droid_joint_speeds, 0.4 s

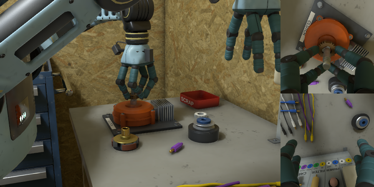R joints 132 -1 -128 43 -36 99 123, 545 -61 217, 0 0 -100, 0 100 0, 112, tips 19 -66 131, 19 66 131, -19 66 131, -19 -66 131. L joints 127 62 -107 127 -67 93 102, 363 207 87, 0 0 -100, 77 63 0, 27, tips 19 21 130, 19 -22 131, -19 -6 126, -19 6 126. Torso joints 560. Base. Camera 279 -624 313, 10 96 -26, 99 -11 -2

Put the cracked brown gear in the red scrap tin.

[0.00, 0.00, 0.00, -0.01, 0.00, 0.00, 0.00, 0.00, 0.000, 0.000, 0.000, 0.000, 0.000, 0.000, 0.000, 0.000, 0.000, 0.000, 0.000, 0.000, 0.17, -0.10, 0.16, -0.22, 0.25, 0.24, -0.04, 0.89, 0.000, 0.000, 0.000, 0.000, 0.000, 0.000, 0.000, 0.000, 0.000, 0.000, 0.000, 0.000, 0.000, 0.000, 0.000, 0.000]
